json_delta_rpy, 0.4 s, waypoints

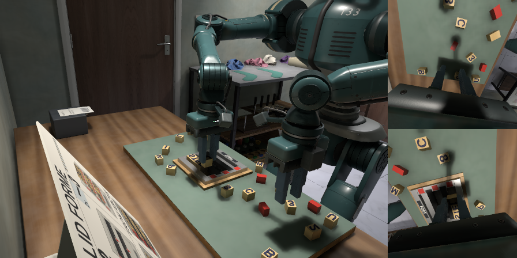R 505 5 84, 0 -1 -100, 100 2 0, 23. L 468 236 104, 0 0 -100, -100 3 0, 32. Base. Camera 868 521 423, -48 -79 -39, -86 51 4

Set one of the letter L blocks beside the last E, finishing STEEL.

{"right": {"position": {"x": -0.1, "y": 0.3, "z": -2.0}, "rotation": {"roll": 0.1, "pitch": 0.0, "yaw": 0.4}, "grip": 0.13}, "left": {"position": {"x": 0.0, "y": -0.2, "z": 0.3}}}
